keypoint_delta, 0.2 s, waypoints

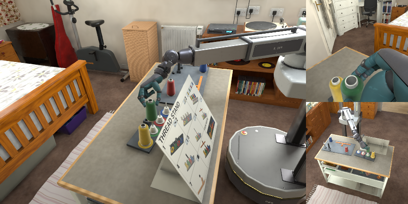R -53 523 706, 4 73 -68, -100 1 -5, 38, tips 15 19 122, 24 71 123, 7 72 123, -8 29 64, -17 31 56. Base. Camera 703, -5 59 81, 100 8 0

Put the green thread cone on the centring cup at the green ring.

R500503494485501501515501502t502522494i499488498m500490497r500499499l501500501 B500500500
